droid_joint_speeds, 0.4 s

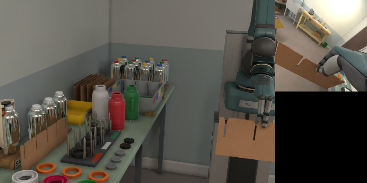R joints 5 0 138 -3 5, 502 -23 335, 13 4 -99, 98 -16 12, 0, tips 15 40 124, 17 52 125, 6 45 63. Torso joints 718. Base. Camera 1514 -213 689, -95 -17 -27, -18 98 4

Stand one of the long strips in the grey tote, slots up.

[0.00, 0.00, 0.00, 0.00, 0.00, 0.99, 0.005, 0.001, 0.000, 0.001, 0.001, 0.004, 0.000, 0.000, 0.000, 0.000, -0.188, 0.000, -0.007]
